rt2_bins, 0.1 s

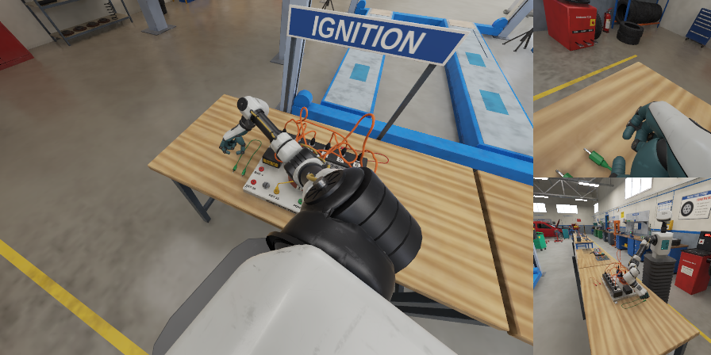R 489 -371 66, -22 29 -93, 80 60 0, 14, tips 17 27 106, 17 67 108, 6 44 74, -10 40 66, -21 39 60. Base. Head -50 55. Camera 48 -61 664, 35 -43 -83, -76 -64 1

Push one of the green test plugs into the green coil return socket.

0 127 129 122 134 132 125 218 128 128 128 128 128 128 128 128 128 128 128 128 128 128 128 128 128 128 128 128
